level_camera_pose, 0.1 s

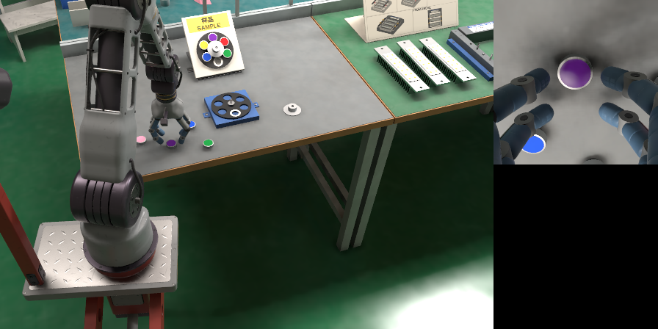R -216 1056 1141, 0 100 0, -100 0 -2, 43, tips 18 -30 147, 18 30 147, -18 30 147, -18 -30 147. Base. Camera 1084, 1 72 70, 100 -1 0
R446764535500600500400500498043t500500500i500500500m500500500r500500500 B500500500

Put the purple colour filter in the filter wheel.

R446767535500600500400500498034t500505500i500495500m500495500r500505500
